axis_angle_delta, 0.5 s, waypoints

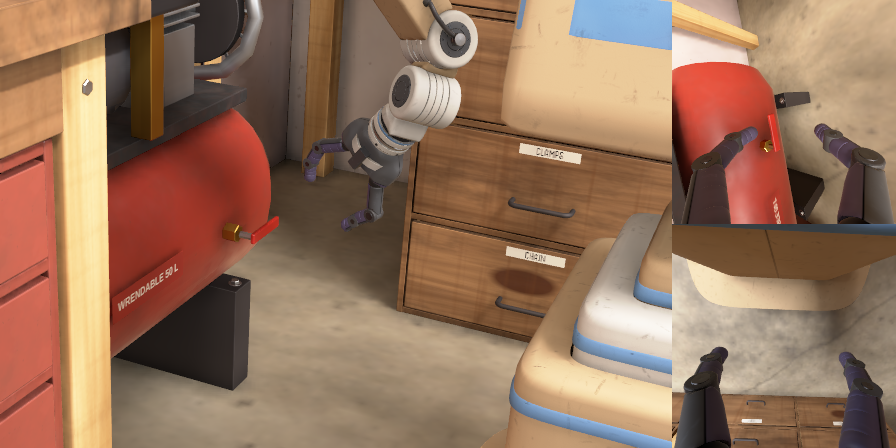R 283 20 443, 0 0 -100, 0 100 0, 126, tips 0 -74 146, 0 74 147. L 399 550 362, 27 60 -75, -13 -75 -65, 66, tips 0 44 147, 0 -39 147. Camera -909 17 902, 86 34 -38, 39 -92 6

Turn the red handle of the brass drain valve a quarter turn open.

right position: 0.0 0.0 0.0
left position: -0.1 3.9 -3.7; rotation: 0.88 0.00 0.47 18.9; gripper: 7.0; thumb: 0.0 0.0 -0.1; index: 0.0 -0.4 0.0
